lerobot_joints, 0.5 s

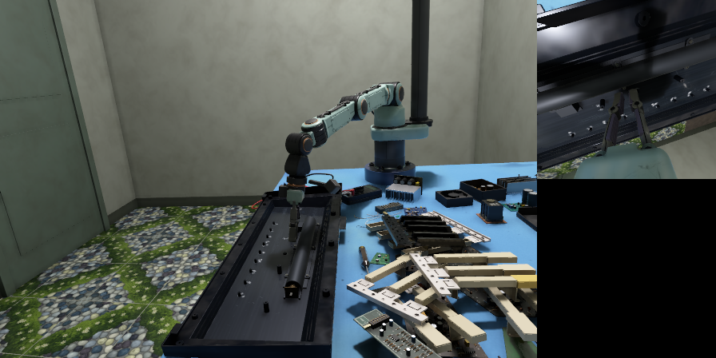R joints 25 86 3 20 11 62 55, 540 -261 43, 17 -12 -98, 99 2 17, 9. Camera 1275 -125 391, -93 -23 -28, -21 97 -10
{"j1.pos": 24.6, "j2.pos": 85.6, "j3.pos": 3.1, "j4.pos": 19.8, "j5.pos": 10.9, "j6.pos": 62.3, "j7.pos": 54.6, "grip.pos": 10}

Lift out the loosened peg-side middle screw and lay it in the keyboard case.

{"j1.pos": 24.4, "j2.pos": 90.5, "j3.pos": 0.5, "j4.pos": 13.3, "j5.pos": 7.0, "j6.pos": 63.9, "j7.pos": 58.4, "grip.pos": 11}
